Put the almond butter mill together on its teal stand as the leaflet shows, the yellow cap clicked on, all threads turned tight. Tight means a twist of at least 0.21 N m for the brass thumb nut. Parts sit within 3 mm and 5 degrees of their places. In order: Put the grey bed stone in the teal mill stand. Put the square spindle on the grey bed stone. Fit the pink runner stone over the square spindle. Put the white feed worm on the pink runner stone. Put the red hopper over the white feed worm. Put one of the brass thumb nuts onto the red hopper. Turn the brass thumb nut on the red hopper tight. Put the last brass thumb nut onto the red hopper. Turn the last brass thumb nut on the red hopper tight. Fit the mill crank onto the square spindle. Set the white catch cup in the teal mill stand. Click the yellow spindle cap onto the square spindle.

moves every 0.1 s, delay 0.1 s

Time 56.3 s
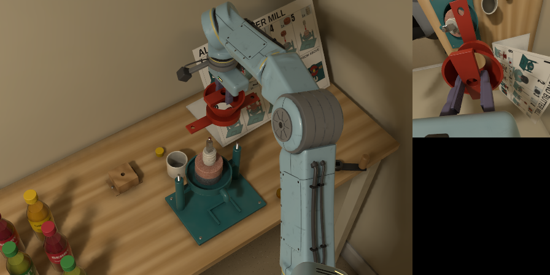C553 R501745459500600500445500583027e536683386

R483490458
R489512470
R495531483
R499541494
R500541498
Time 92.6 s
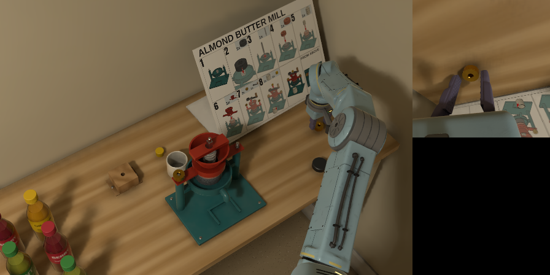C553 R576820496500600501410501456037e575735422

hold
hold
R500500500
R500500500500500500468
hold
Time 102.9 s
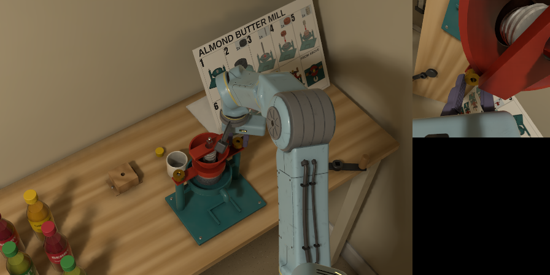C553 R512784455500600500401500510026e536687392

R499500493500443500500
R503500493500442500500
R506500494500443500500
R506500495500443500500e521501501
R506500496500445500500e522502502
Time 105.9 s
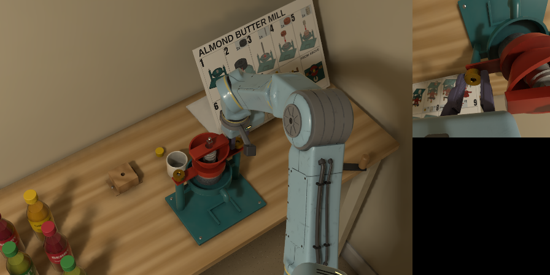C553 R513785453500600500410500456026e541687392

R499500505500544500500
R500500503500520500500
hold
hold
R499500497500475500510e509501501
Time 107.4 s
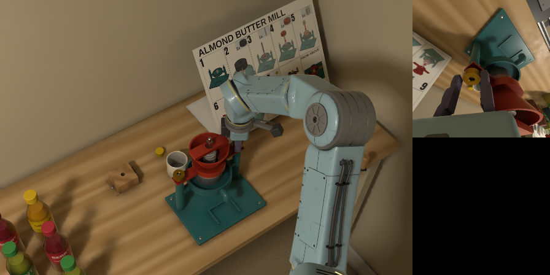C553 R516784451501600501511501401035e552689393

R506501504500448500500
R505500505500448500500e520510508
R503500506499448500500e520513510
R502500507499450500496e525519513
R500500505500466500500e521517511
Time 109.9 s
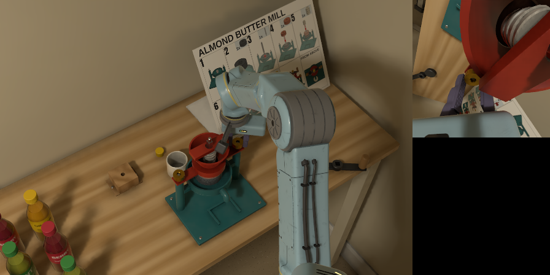C553 R512785455500600500401500516027e535687392

R500500501500499500510
R499500499500484500508
R498500495500460500500
R500500492500446500500
R502500492500444500500
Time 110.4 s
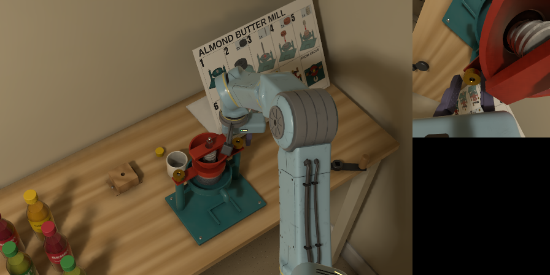C553 R512785454500600500403500477035e538687392

R504500494500444500500e520500501
R506500495500443500500e521501501
R508500496500444500500e520502501
R507500497500445500500e519503502
R507500499500446500500e519503503
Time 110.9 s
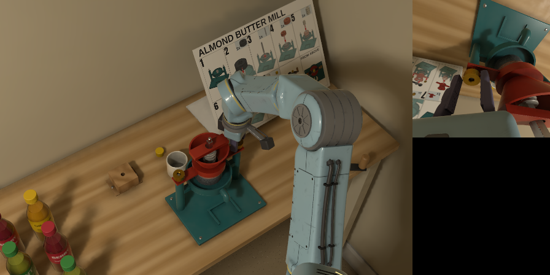C553 R514785451500600501473501404035e549688392

R507501501500447500500e519505504
R507501502500447500500e519506505
R507500503500447500500e519507506
R506500505500448500500e518508506
R504500506500449500500e516510507
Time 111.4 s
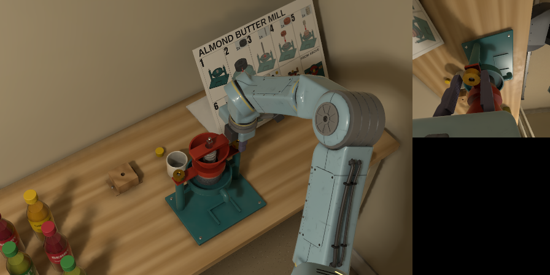C553 R518785452500600502567501426035e559691395

R502501507499449500500e518513510
R501500506499459500496e520515511
R500500503500479500500e513510507
R498500500500505500468e495498499
R497500497500530500500e482488493
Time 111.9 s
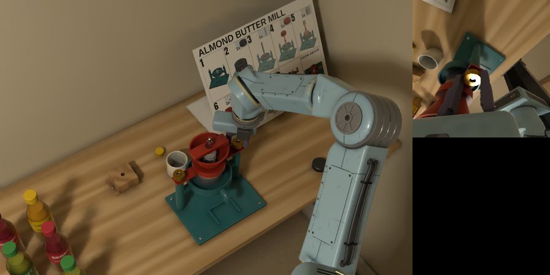C553 R519785454500600501598501482029e565695398

R497500495501546500500
R496500495501551500500
R495500496500553500500
R494500497500554500500
R494500498500553500500
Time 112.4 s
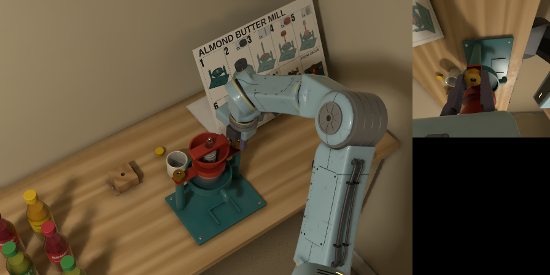C553 R517785452500600501550501413027e554689394

R493500499501553500500
R493500500501554500500
R493500502501554500500e484498498
R494500503501555500500
R495500504501556500500
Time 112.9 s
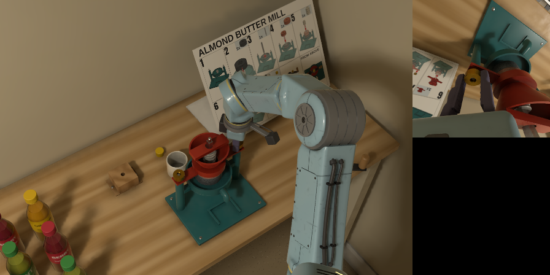C553 R514785452501600500453501412027e545687392

R495500505501557500500
R497500506501556500500
R498500507501558500500
R499500506501552500500
R500500504500530500500
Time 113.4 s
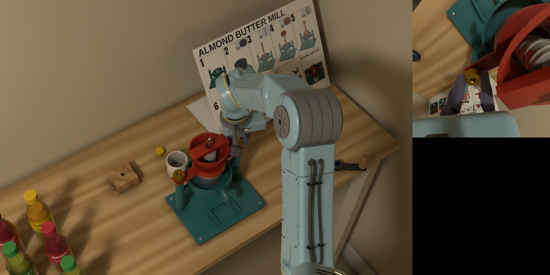C553 R512785455500600500400500499027e535687392

hold
R500500501500501500500
hold
hold
R499500497500475500510
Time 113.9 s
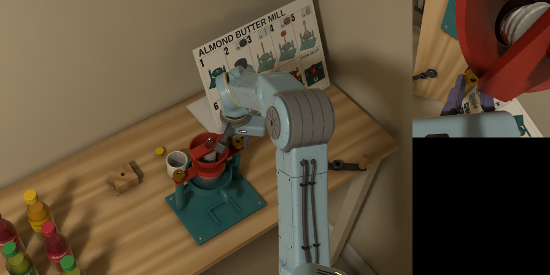C553 R512785455500600500401500516027e534687392

R498500494500450500508e515500501
R500500492500441500500e519500501
R503500493500443499500e518500500
R505500494500444500500
R506500495500443500500
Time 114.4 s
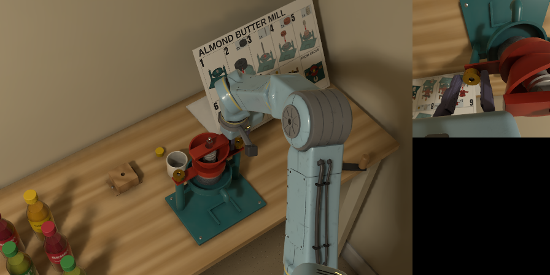C553 R512785452501600501426501433035e541687392

R507500496500444500500
R507500498500445500500
R508501500499446500500
R508500501500447500500
R506500503500447500500
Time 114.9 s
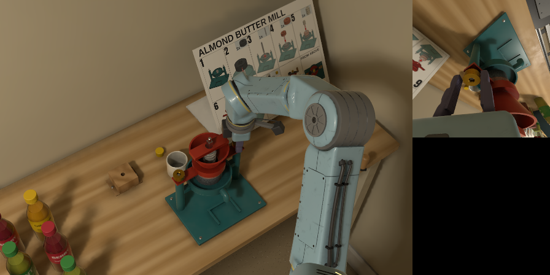C553 R517785451500600501531501405035e553689393

R505500504500448500500e520509508
R504500506500454500496
R502500504500472500500
R499500501500495500468
R497500499500522500500
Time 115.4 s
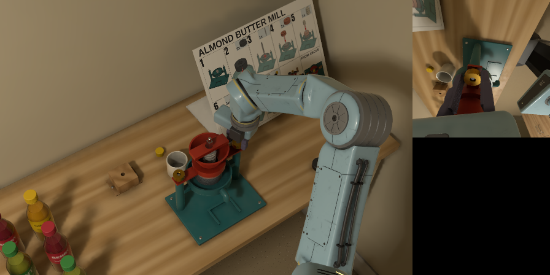C553 R519785453500600502580501440028e560692395

R495500497500543500500
R494501497500552500500
R494501498500554500500
R493500499500555500500
R493500500500554500500
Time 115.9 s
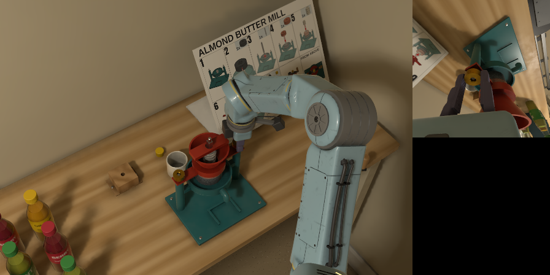C553 R516785452501600501513501401027e552689393

R493500502501556500500e484497498
R494500503501556500500
R495500504501557500500
R495500505501557500500
R497500506501557500500
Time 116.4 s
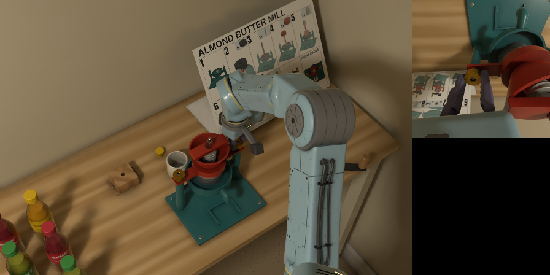C553 R513785453500600500414500448027e541687392

R498500507501558500500
R499500506500551500500
R500500504500529500500
hold
hold
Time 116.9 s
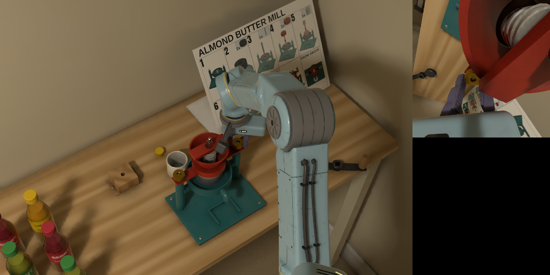C553 R512785455500600500401500515027e535687392

R499500498500479500510
R498500495500458500508
R499500493500451500500e515500500
R501500493500450500500e517500500
R504500494500451500500e516500500
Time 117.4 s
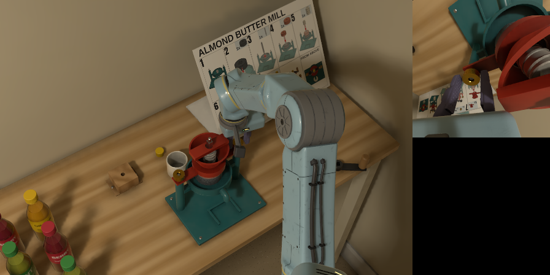C553 R512785453500600500409500458035e539687392

R505501495500451500500e516500501
R506501496500451500500e517501501
R506500497500450500500e517502501
R507500498500450500500e518503502
R507500500500451500500
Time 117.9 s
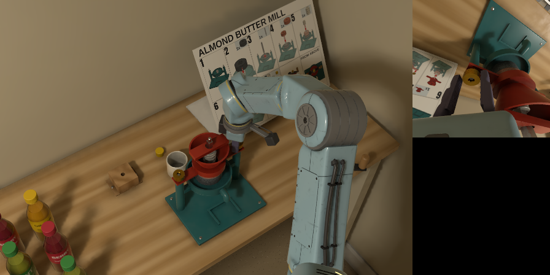C553 R515785451500600501481501402035e548688392

R507500502500451500500
R505500503500453500496
R503500503500471500500
R500500502500494500465
R497500500500521500500
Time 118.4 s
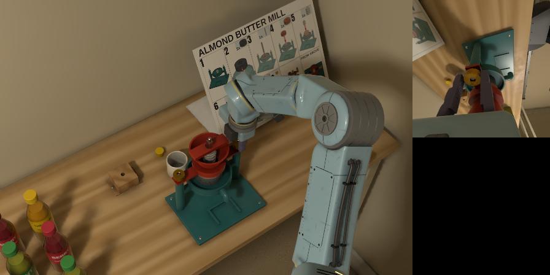C553 R517785452500600501551501414029e556690394

R495500499500543500500
R494500500500553500500
R493500501500554500500e484497497
R494500502500556500500e484497498
R494500503500557500500e482497498
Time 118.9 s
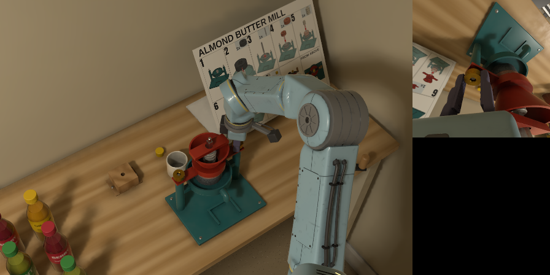C553 R515785452500600501471501404027e549688393

R495500504500557500500e482498499
R496500505501554500500e483499499
R498500504501537500500
R499500502500515500500
hold
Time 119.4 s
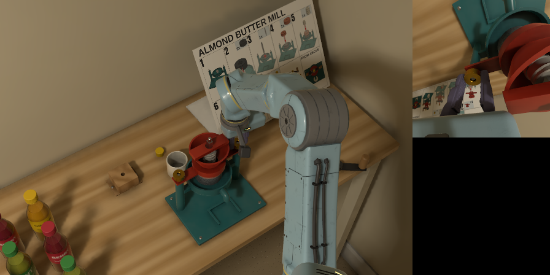C553 R512785454500600500408500460027e540687393

hold
R500500501500507500500
R500500502500513500500
R500500501500510500500
hold
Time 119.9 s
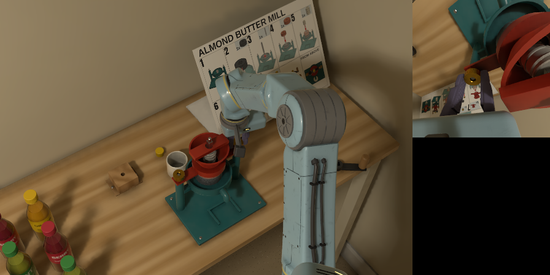C553 R512785454500600500404500471027e539687393

R500500500
hold
R500500500500502499500
R500500501500512499500
R500500502500520500500
R500500502501515500500
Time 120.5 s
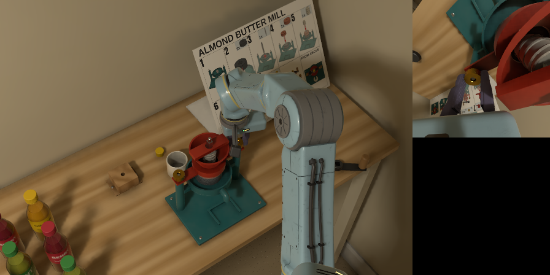C553 R512785454500600500401500487027e537687393

hold
R500500500500502500500
hold
R500500500500501500511
hold
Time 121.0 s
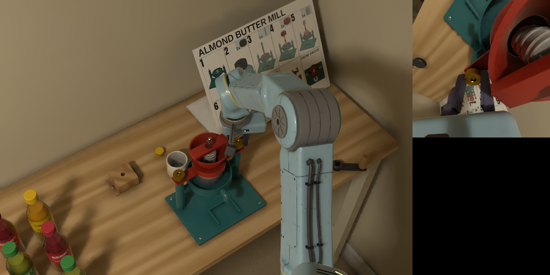C553 R512785455500600501400500492029e537687392

hold
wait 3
R498499500
R496497501
R498487501500501500500
R506479502500504500500
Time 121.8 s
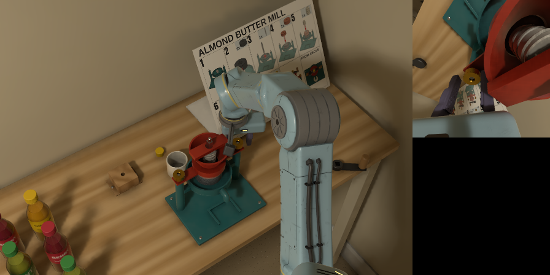C553 R511785455500600501400500492037e536687392

R523482505500513500500
R539493508500522500500
R549505510500528500500
R554513511500532500500
R554519512500532500500
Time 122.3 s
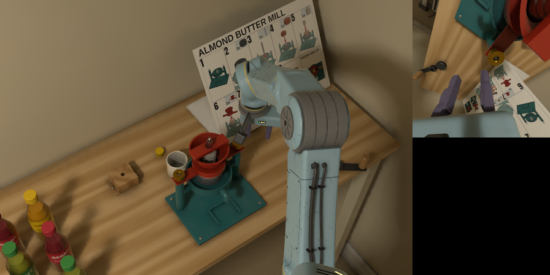C553 R529780458500600501404500528037e542686390

R554521512500532500505
R552523511500532500500
R552525511500533500500e519516518
R551527511500533500500e520519519
R550528510500532500500
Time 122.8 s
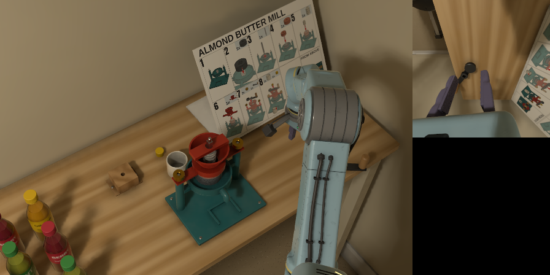C553 R559792463500600500438500579042e552694399

R548530510500532500500
R547531510501531499500
R542532509501529499500
R534530507500525500500
R523526505500517500500
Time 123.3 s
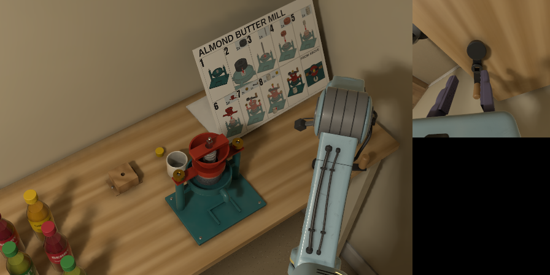C553 R583809468500600500491500600042e561707410

R513522503500509500500
R504512501
hold
hold
R500500500
